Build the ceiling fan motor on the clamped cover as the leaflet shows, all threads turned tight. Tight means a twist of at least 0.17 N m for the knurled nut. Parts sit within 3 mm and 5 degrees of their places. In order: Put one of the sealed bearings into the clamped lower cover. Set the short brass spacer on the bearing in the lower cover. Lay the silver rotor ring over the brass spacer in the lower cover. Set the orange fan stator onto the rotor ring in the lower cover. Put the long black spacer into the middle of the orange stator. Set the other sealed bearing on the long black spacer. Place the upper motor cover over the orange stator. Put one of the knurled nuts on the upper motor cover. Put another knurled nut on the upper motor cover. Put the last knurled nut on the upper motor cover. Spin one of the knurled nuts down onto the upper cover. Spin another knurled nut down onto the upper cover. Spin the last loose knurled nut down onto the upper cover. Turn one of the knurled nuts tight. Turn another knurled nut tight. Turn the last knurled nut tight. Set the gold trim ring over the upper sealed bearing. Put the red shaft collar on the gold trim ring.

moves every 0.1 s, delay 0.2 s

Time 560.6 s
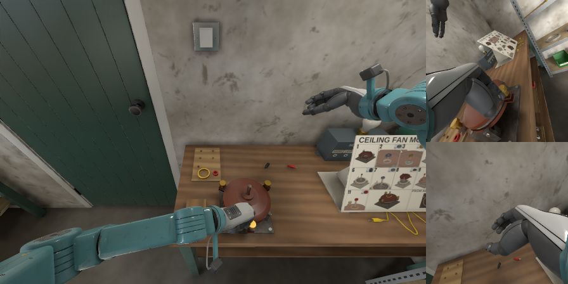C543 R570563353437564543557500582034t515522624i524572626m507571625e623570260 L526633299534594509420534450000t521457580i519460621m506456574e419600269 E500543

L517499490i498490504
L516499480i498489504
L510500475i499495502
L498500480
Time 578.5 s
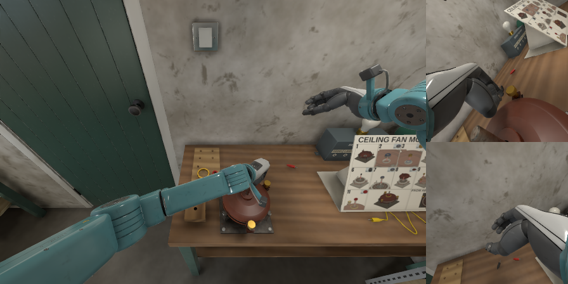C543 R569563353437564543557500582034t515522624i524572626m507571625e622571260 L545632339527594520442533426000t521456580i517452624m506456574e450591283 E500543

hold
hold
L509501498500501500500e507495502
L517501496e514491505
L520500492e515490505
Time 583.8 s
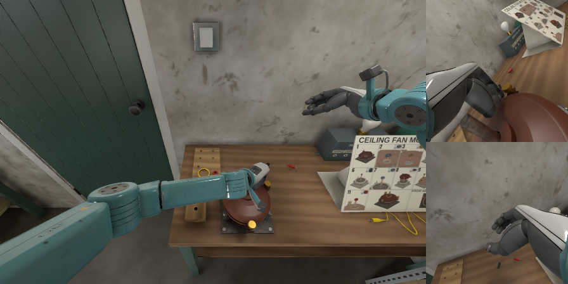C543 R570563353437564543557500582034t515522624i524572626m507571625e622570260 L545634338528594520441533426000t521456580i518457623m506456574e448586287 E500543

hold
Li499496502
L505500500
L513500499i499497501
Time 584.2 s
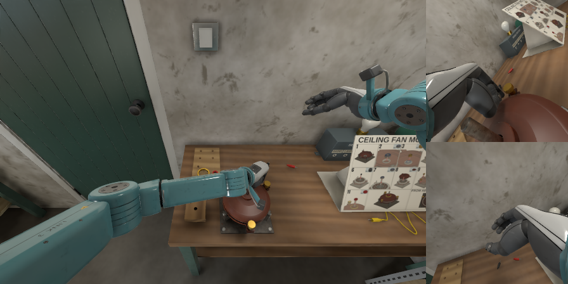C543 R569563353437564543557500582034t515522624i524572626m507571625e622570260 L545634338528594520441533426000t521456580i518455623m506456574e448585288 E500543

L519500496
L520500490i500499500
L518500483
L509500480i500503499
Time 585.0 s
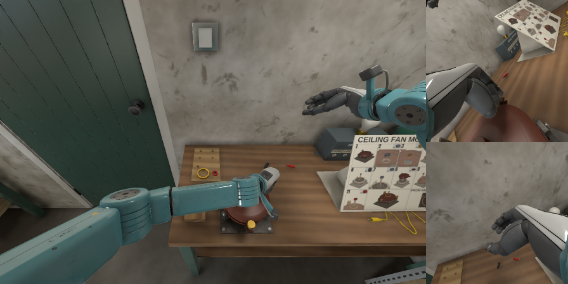C543 R569563353437564543557500582034t515522624i524572626m507571625e622571260 L551634331529594520441533427000t521456580i517449625m506456574e453587285 E500543

L482502513i500504498e487497505
L489502511
Li499497501
Li499496502
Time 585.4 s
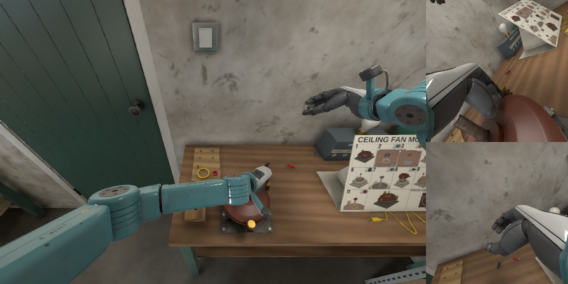C543 R570563353437564543557500582034t515522624i524572626m507571625e622570260 L546634333529594520441533427000t521456580i518458622m506456574e448586287 E500543

Li499494502
Li499494502
Rt500497501i499505501m499496498 Li499493502
Rt500486502i497516502m499483487 Li498493503
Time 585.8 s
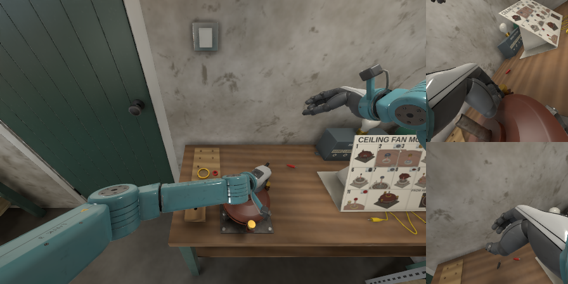C543 R570563353437564543557500582034t515522624i524572626m507571625e622570260 L546634334528594520441533427000t521456580i518458622m506456574e448586287 E500543

Rt500475500i496526500m499474469 Li498492503
Rt501473498i495527497m500477460 Li498492503
Rt500478497i494518496m501490468 Li499493502
Ri495509497m501498480
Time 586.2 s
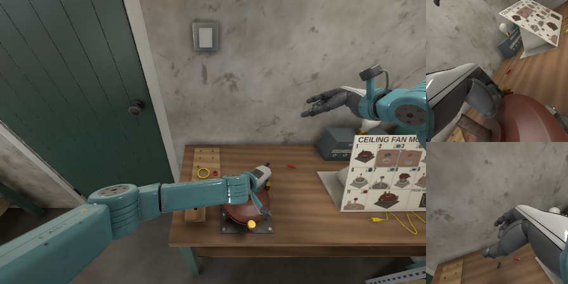C543 R570563353437564543557500582056t515500625i520597626m505545595e622570260 L546634333528594520441533427000t521456580i518457622m506456574e448586287 E500543

Rt500495499
Rm500500495 Li498492503
hold
Li499497502
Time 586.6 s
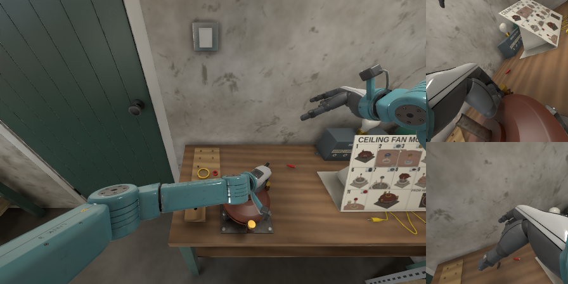C543 R570563353437564543557500582071t515488623i515605624m506543576e622570260 L546634333528594520441533427000t521456580i518457622m506456574e448586287 E500543

Li499494502
R499505499500498500500t500504501i500489502 L498497501i499496502
R497516496500495501500t500510501i500483502 L494490498i499498501
R494529493500491501500t500512501i500484501 L493477497i499497501
R491541489501488501500t500513500i500488500 L496462497i500500501
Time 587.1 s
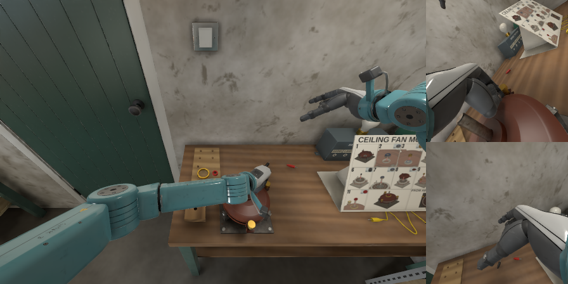C543 R569566352435564541554501584062t515492624i515596625m506543574e623571258 L544632333528594520441533426000t521456580i518454623m506456574e446586287 E500543

R489548487501485502500t500511500i500488500 L494453499499499499500i500498501
R488551487500484502500t500512500i500488500 L488451500499497498500e484481513
R488552487500484502500t500512500i500488500 L474460500498493496500e474488507
R487552487501483502500t500511500i500495500 L459476499496489492500e461502496
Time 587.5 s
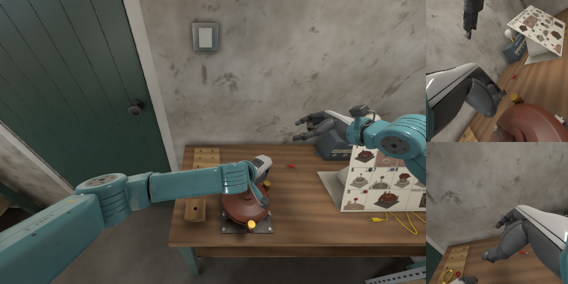C543 R564584347427562528536501593039t515507624i515579625m506543574e624575249 L541614333529594520443534425000t521456580i518453624m506456574e440580292 E500543

R487552487501483502500t500510500i500495500 L448491499495486490500e452513486
R487552487501484502500t500501500i500499500 L443500499494485489500e450516479
R487552487500484502500t501504499i501490498m500500499 L443502499494485489500e450515475
R487551487500484502500t500501500i500498500m500500501 L443502498495485489500e452512472
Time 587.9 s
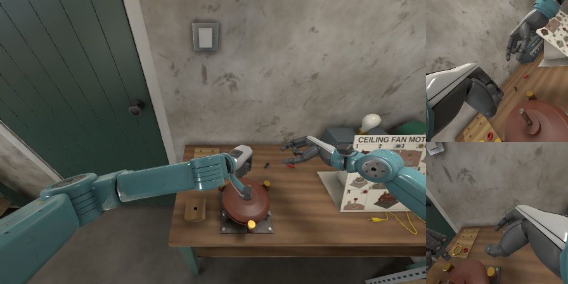C543 R559606341420559510513501599024t515519625i515573625m506543574e623580245 L522608332538590520462535414000t521456580i518452624m506456574e422583287 E500543

R488547488501485501500t500504500m500500501 L443502498495485489500e454508470
R490539491501489501500t500504500i500499500m500500501 L444501498495485489500e456504468
R491531495501494500500t501515497i502485496m500500497 L444501498495485489500e458500466
R493525498t500501500i499500500m500501500 L444501498495485489500e459496465
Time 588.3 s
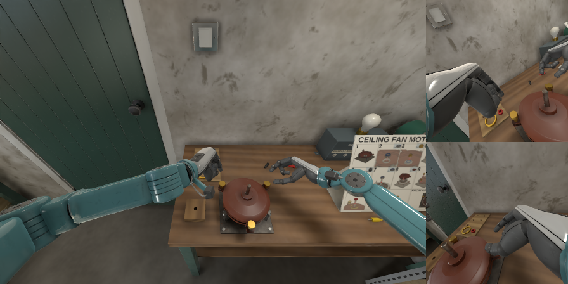C543 R554626335418557494493500600020t516522624i516570625m506543575e615590245 L498608331548585523488532406000t521456580i518452624m506456574e403586275 E500543

R495518499i499505501 L444502499495485489500e461492464
Rt499494501m500500501 L444502499495485489500e464487464
R499504499i499505501 L444501499495485490500
R500500500500500500500i500501500 L444501498494485490500
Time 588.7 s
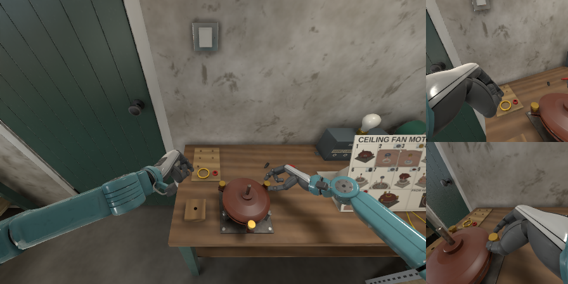C543 R552633335418557493491500600018t515524624i515569625m506544574e611594246 L475608330556578529514526404000t521456580i518452624m506456574e386583259 E500543

L444502498494485489500
L444502498495485489500
L445501498495485489500e476467472
L446501498495485489500
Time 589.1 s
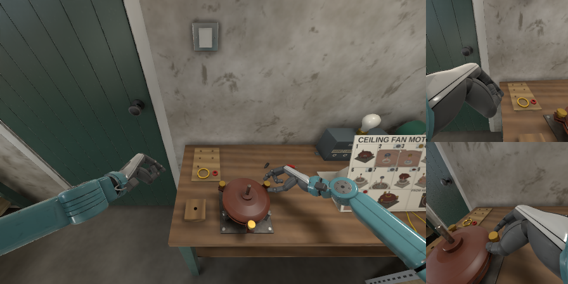C543 R552634335418557493491500600019t515523624i516570625m506544574e611594246 L451608329560571536537514408000t521456580i518452624m506456574e374573245 E500543

L450501498495486490500
L460501499496489493500
L473500499498492495500
L488500500
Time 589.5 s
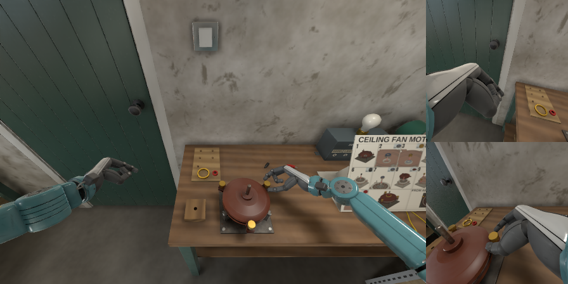C543 R551633335418557493491500600019t515523624i516570625m506544574e611594246 L432608329563566542554503416000t521456580i518452624m506456574e368562237 E500543

L497500500
hold
hold
hold
R500501501t500501500i500499500
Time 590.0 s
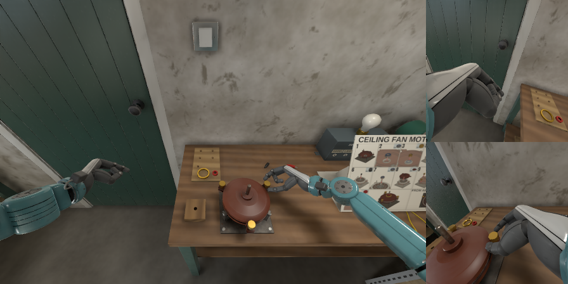C543 R551633335418557493491500600019t515523624i516570625m506544574e611594246 L428608329562564545558500419000t521456580i518452624m506456574e366557235 E500543

R500501502t500504500i500496500
R499501501
Rt500504500i500496500
Rt500503500i500496500
Rt500503500i500496500
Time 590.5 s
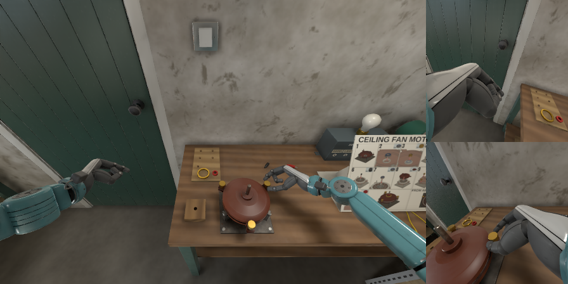C543 R551634335418557493491500600013t515527624i516566625m506543574e611594246 L428608329562564545558500419000t521456580i518452624m506456574e366557235 E500543

Rt500499500i499500500
Rt500511497i501489496m500500499
Rt502523492i504477491m500500497
Rt501511497i502489497m500500499
Rt500498501i499502501m500500501
Rt500497501i499503501
Rt500496500i499503500
R500500500t500497500i500503500
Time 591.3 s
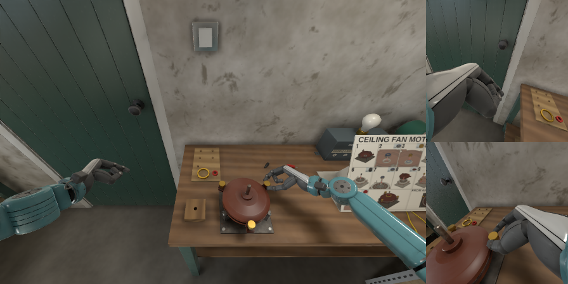C543 R551634335418557493491500600013t515527624i516566626m506543573e611594246 L428608329562564545558500419000t521456580i518452624m506456574e366557235 E500543

Rt500496500i500504500
Rt500498500
hold
R500499500m500500501
hold
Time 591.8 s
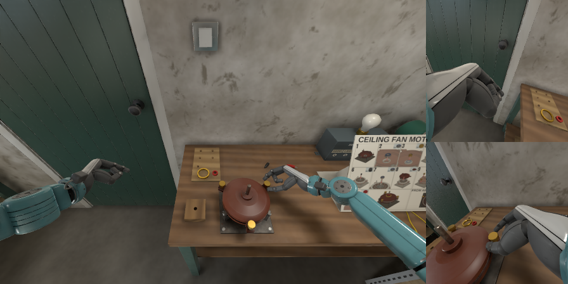C543 R551634335418557493491500600018t515524624i516570626m506544574e611594246 L428608329562564545558500419000t521456580i518452624m506456574e366557235 E500543

R500499500500504500500
R501500499499512499500
R501501497499517499500
R500499496500519500500e506498481
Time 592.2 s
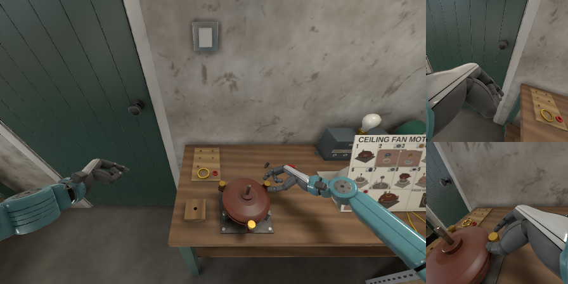C543 R551633335418557494493500600018t515524624i516571626m506543574e612594245 L428608329562564545558500419000t521456580i518452624m506456574e366557235 E500543

R497499496501519501500e492513475
R498498498501515501500e485518478
hold
R502500501500502500500
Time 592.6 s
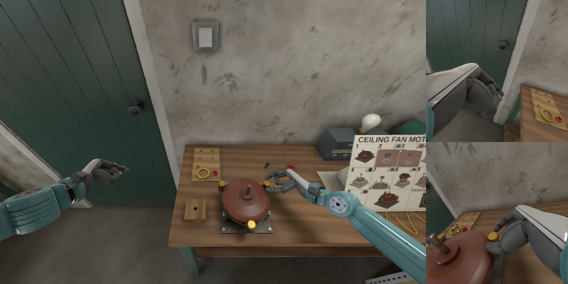C543 R551633334420557517521500598018t515524624i516571626m506543574e612596235 L428608329562564545558500419000t521456580i518452624m506456574e366557235 E500543

hold
hold
R500501500t500503500i500496499
R500502500t500504500i500494499
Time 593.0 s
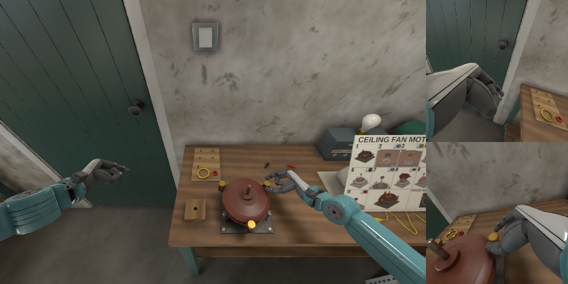C543 R551633335421557521525500597018t515524624i516571626m506543574e611597235 L428608329562564545558500419000t521456580i518452624m506456574e366557235 E500543

R500502500t500504500
Rt500504500
Rt500501500i500497500
Rt500499500i500501500
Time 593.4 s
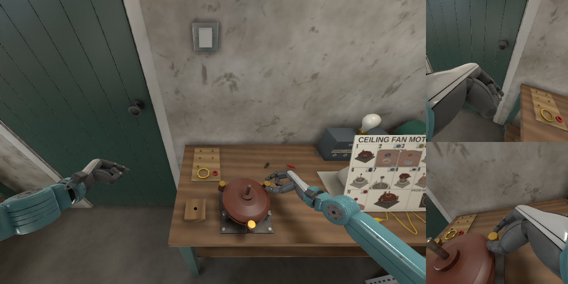C543 R551634335421557521525500597012t515528624i516566625m506543574e611597235 L428608329562564545558500419000t521456580i518452624m506456574e366557235 E500543

Rt501511497i501490497m500500498
Rt502524492i503479492m500500497
Rt503532487i505471487m500500497
R500500500t503530488m500500497
Rt503530488i505471488m500500497
Rm500500497e505495503
Rm500500497e514485509
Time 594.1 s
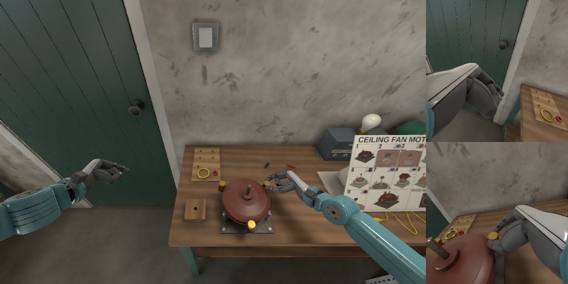C543 R551634335421557520525500597008t515530624i515563624m506544571e611597235 L428608329562564545558500419000t521456580i518452624m506456574e366557235 E500543

Ri504471487m500500497e518479513
Re517479514
Rm500500497e513482513
Re510484512
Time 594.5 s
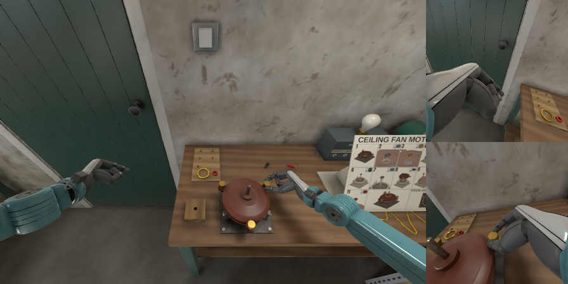C543 R551634335421557521525500597008t515530624i517563625m507544567e617590239 L428608329562564545558500419000t521456580i518452624m506456574e366557235 E500543

Re508486510
Rt504530487m500501498e507488509
Re506490509
Re505490508
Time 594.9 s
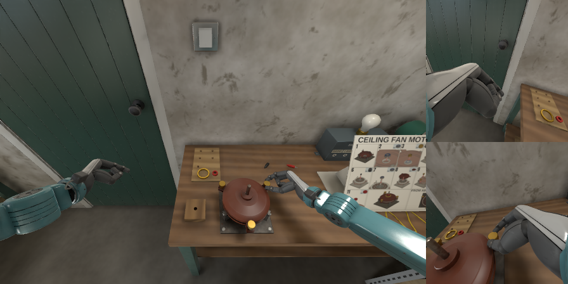C543 R551634335421557521525500597008t515530624i517563625m507544564e621584244 L428608329562564545558500419000t521456580i518452624m506456574e366557235 E500543

R499500499500504500500e501498501
R497500498500515500500
R496500497500526500500
R496500496500533500500e460551461
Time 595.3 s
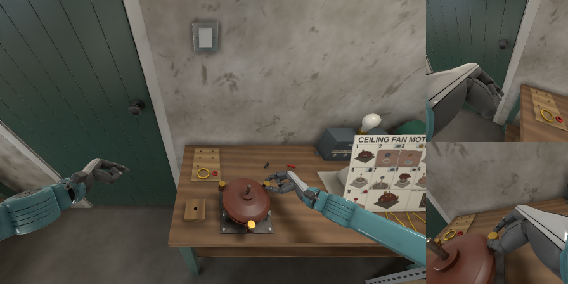C543 R551634334422558524529500596009t516530624i517563625m507545563e622581245 L428608329562564545558500419000t521456580i518452624m506456574e366557235 E500543

R496500496500536500500
R496500497500537500500
R496500497500537500500e428543481
R495501498500537500500e424534491
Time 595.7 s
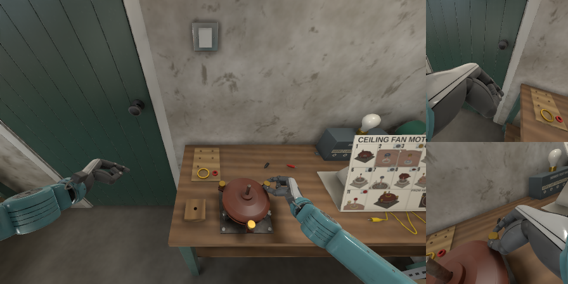C543 R551634334445558560573500568008t515531623i516563625m507545563e600605229 L428608329562564545558500419000t521456580i518452624m506456574e366557235 E500543

R495501498500536500500e431524502
R496500499500524500500e456513507
R498500500500510500500
hold
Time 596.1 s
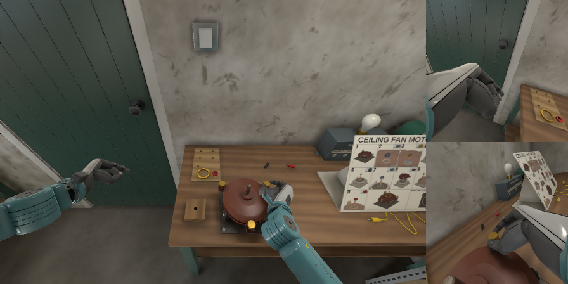C543 R551634334475557578595500530008t515531623i516564625m507545563e579614227 L428608329562564545558500419000t521456580i518452624m506456574e366557235 E500543

hold
hold
R498501500500514500500e486502515
R496500500500526500500e474502529
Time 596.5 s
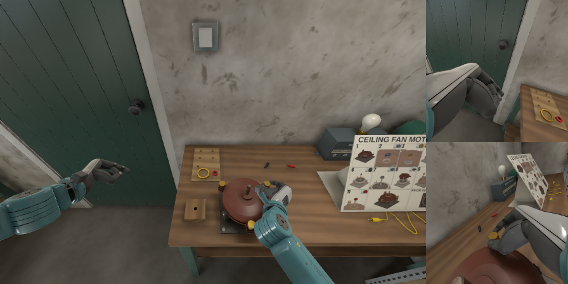C543 R550634334478557579596500527008t515531623i516563625m507545563e574615228 L428608329562564545558500419000t521456580i518452624m506456574e366557235 E500543

R496500500500521500500e478501525
hold
R500500500500502500500
hold
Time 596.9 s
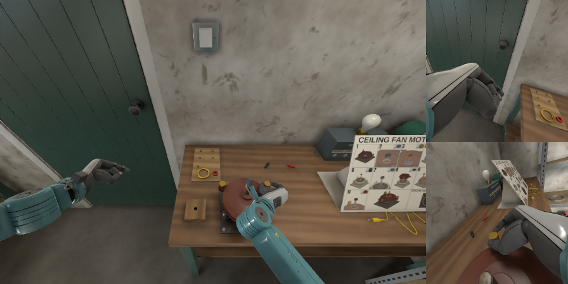C543 R550634334498557582600500502008t515531623i517564625m507545563e567616235 L428608329562564545558500419000t521456580i518452624m506456574e366557235 E500543

hold
Rt503515495i502484494
Rt500499500i500499500
Ri500501500
Rt500499500i500501500
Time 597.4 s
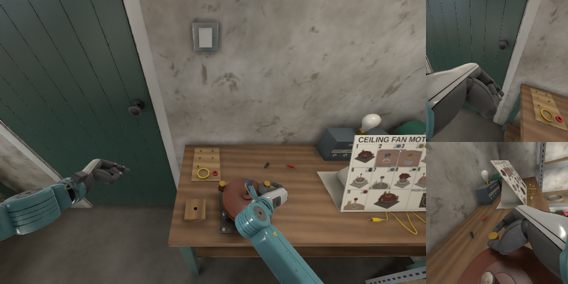C543 R550634334499557582600500501010t515530623i516564625m507545563e567616236 L428608329562564545558500419000t521456580i518452624m506456574e366557235 E500543

Rt500499500i500502500
Rt500498500i500502500
Rt500496500i500504500
R500500500i500502500
Rt500497500
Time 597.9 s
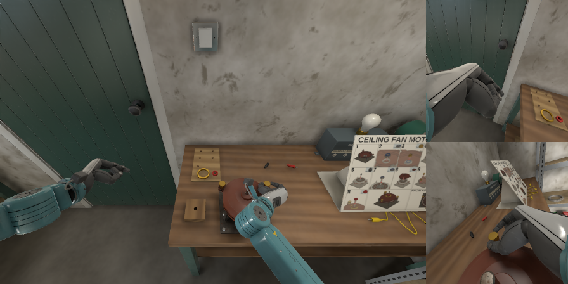C543 R550634334499557582600500501015t515527624i516568625m507545563e567616236 L428608329562564545558500419000t521456580i518452624m506456574e366557235 E500543

Rt500497500i500499500
R500499500
hold
R502499501500490500500t499500500
R505499501500474500500t500501500
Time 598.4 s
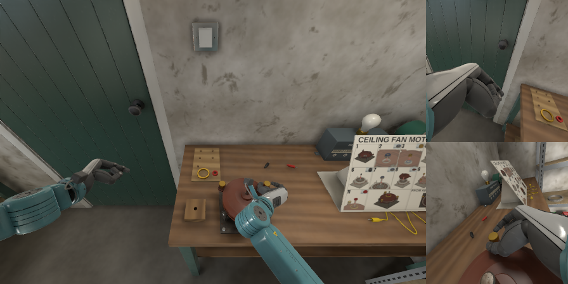C543 R550634334499557582600500501018t515524623i516568625m507545563e567616236 L428608329562564545558500419000t521456580i518452624m506456574e366557235 E500543

R507500501500461500500m500500501e575482485
R506500502500456500500m500500502e585469492
R504500503500455500500t500499500e582458502
R503500503500455500500t499499500e574450512
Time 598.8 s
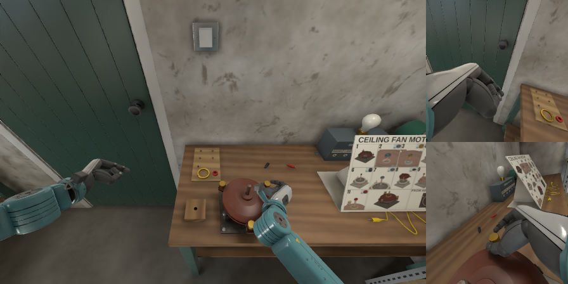C543 R551633334468557575592500540017t516524623i516568625m507545563e592609232 L428608329562564545558500419000t521456580i518452624m506456574e366557235 E500543

R503500503499456500500
R503501504499456500500t498498501
R505500504500465501500t498497501m500499500
R506499502500482501500t498496501
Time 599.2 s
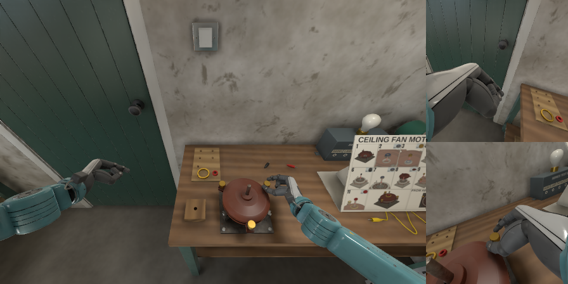C543 R550633335433558547557500582015t516526623i516568625m507545565e614594237 L428608329562564545558500419000t521456580i518452624m506456574e366557235 E500543

Ri500501500m500499503
Rt500499500i499502500m500499506
Rm500500506
Rt501502500i499499500m500500507
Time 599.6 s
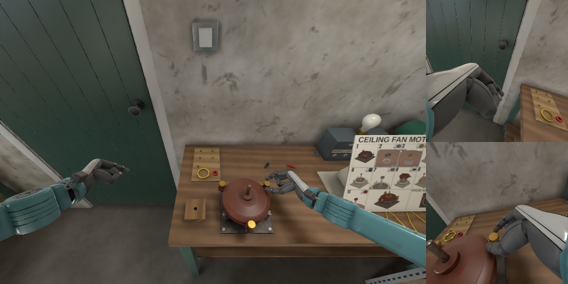C543 R551633334421557523528500596018t515523624i516568625m507544566e622581245 L428608329562564545558500419000t521456580i518452624m506456574e366557235 E500543

R500501500t500505500i499496500
R500502500i500495500
Rt500504500i500495500
Rt500503500i500495500
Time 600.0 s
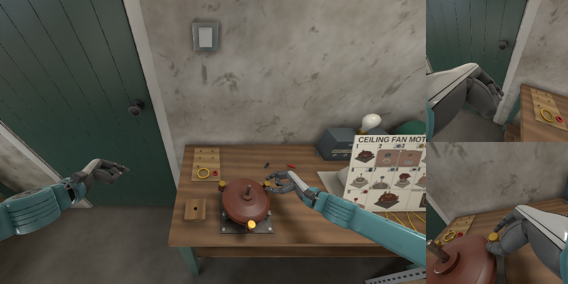C543 R551633334421557523528500596015t515526624i515568625m507543574e622581245 L428608329562564545558500419000t521456580i518452624m506456574e366557235 E500543

Rt500503500i500499500
R499500500500501500500t501509498i502490497m500500499
R497501498500513500500t502521493i504478492m500500497
R496501496500526500500t504531487i506468485e476539470
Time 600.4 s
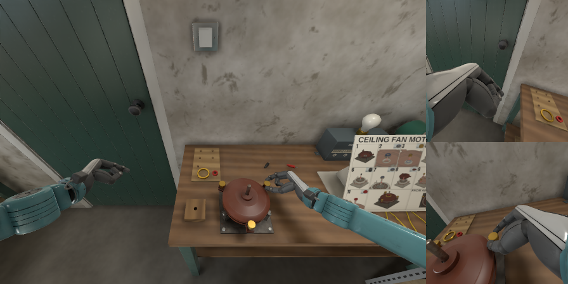C543 R551634335421557523529500596011t515528624i515565626m507543575e622581245 L428608329562564545558500419000t521456580i518452624m506456574e366557235 E500543

R497500495500535500500i505470486m500500497e464547467
R496500496500537500500m500500497
R496500496500537500500m500500497
R496500497500537500500m500500497e434543486
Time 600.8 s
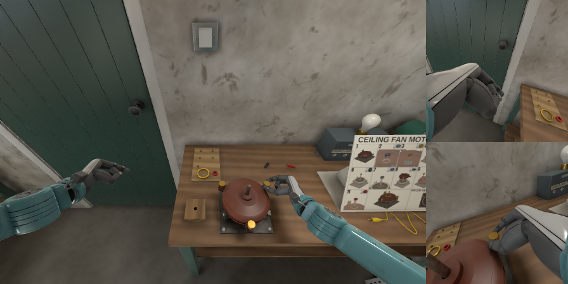C543 R551634334435558550561500579008t515531623i516563625m507543571e614594236 L428608329562564545558500419000t521456580i518452624m506456574e366557235 E500543

R495500497500537500500e429535495
R495500498500536500500m500500497e430526503
R496500498500524500500e453515505
R498500499500510500500m500500497
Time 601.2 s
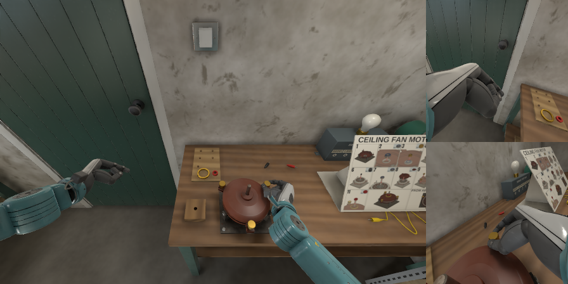C543 R551634334474558577595500532008t515530624i516563625m507544567e581614230 L428608329562564545558500419000t521456580i518452624m506456574e366557235 E500543

hold
Rm500501498
hold
R499500500500506500500
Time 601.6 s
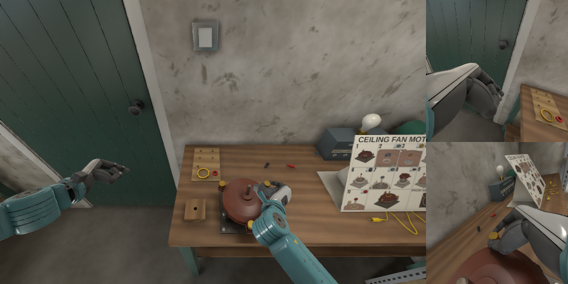C543 R550634334480558579597500524008t515531623i516563625m507544564e576615231 L428608329562564545558500419000t521456580i518452624m506456574e366557235 E500543

R498500499500518500500m500501499e476503515
R497500499500521500500
R498499500500513499500e483501513
hold
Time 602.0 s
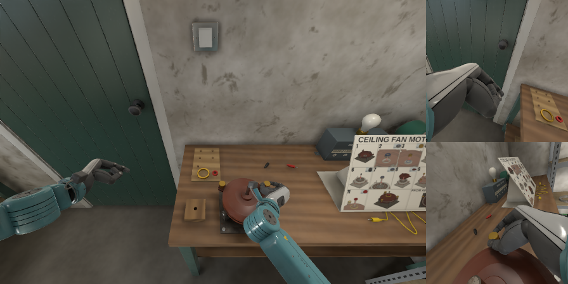C543 R550634334496558582600500505009t515531623i516563625m507545563e568616235 L428608329562564545558500419000t521456580i518452624m506456574e366557235 E500543

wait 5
R500499499
hold
hold
Rt503517495i503482494
Rt500502500i500498500
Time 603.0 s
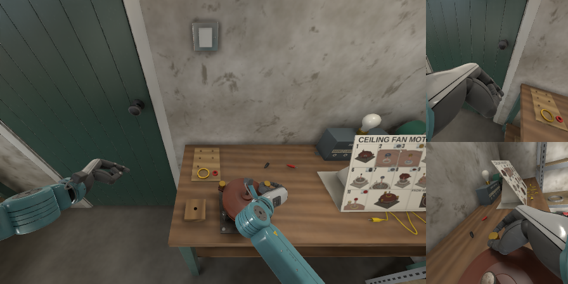C543 R550634334499558582600500501010t515529624i516564625m507545563e567616236 L428608329562564545558500419000t521456580i518452624m506456574e366557235 E500543

Rt500499500i500501500
R500499500t500499500i500501500
Rt500499499i500502499
Rt500498500i500502500
Rt501495500i500505500m500499504
Ri500504500m500498507
Rm500498508
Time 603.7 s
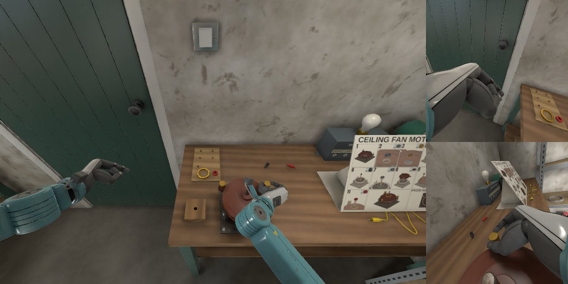C543 R550633334499558582600500501015t514526624i516568625m507545564e567616236 L428608329562564545558500419000t521456580i518452624m506456574e366557235 E500543

Rt500499500m499500506
Rm499500504
R500499500
R501498500500492500500m500500502
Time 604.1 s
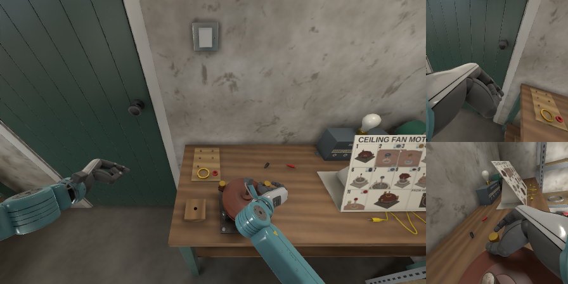C543 R550633334499558582600500501019t515523624i516571625m506543572e567616236 L428608329562564545558500419000t521456580i518452624m506456574e366557235 E500543

R504499501500476500500
R507500501500463500500e572483484
R507500502500457501500e584470491
R505500503500455501500e583459500
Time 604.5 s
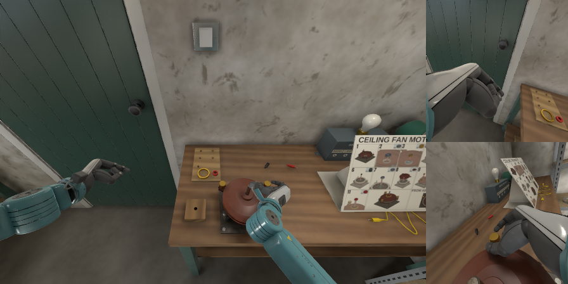C543 R551633334476558578595499530019t515523624i516571625m506543574e583613232 L428608329562564545558500419000t521456580i518452624m506456574e366557235 E500543

R504500503500455500500e575450510
R503500503500455500500t499499501e564444521
R503500504499456500500
R505500504499464500500t498497501
